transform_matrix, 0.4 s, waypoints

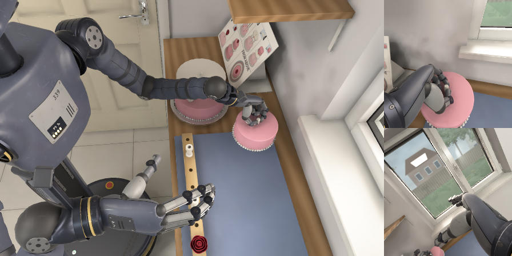R 493 -117 538, 36 91 -21, 92 -32 21, 96, tips 15 -12 123, 21 106 124, 4 106 125, -13 107 122, -28 104 102. L 626 321 175, 50 -29 -82, -58 -81 -6, 0, tips 17 -35 106, 19 -55 109, 7 -44 63, -10 -42 56, -22 -41 51. Base. Camera 571 -314 980, -17 55 -82, 95 31 2
right matrix: -0.122 0.923 0.365 0.493 0.265 -0.324 0.908 -0.117 0.956 0.207 -0.205 0.538; gripper: 0.096; thumb: 0.015 -0.012 0.123; index: 0.021 0.106 0.124; middle: 0.004 0.106 0.125; ring: -0.013 0.107 0.122; little: -0.028 0.104 0.102
left matrix: 0.647 -0.577 0.498 0.626 -0.504 -0.814 -0.288 0.321 0.572 -0.065 -0.818 0.175; gripper: 0.000; thumb: 0.017 -0.035 0.106; index: 0.019 -0.055 0.109; middle: 0.007 -0.044 0.063; ring: -0.010 -0.042 0.056; little: -0.022 -0.041 0.051
base: 0.000 0.000 0.000

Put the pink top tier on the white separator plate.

right matrix: -0.122 0.923 0.366 0.493 0.265 -0.325 0.908 -0.118 0.956 0.208 -0.205 0.539
left matrix: 0.587 -0.664 0.463 0.508 -0.573 -0.745 -0.342 0.394 0.572 -0.065 -0.818 0.266; thumb: 0.018 -0.041 0.103; index: 0.020 -0.047 0.104; middle: 0.007 -0.044 0.064; little: -0.021 -0.041 0.051
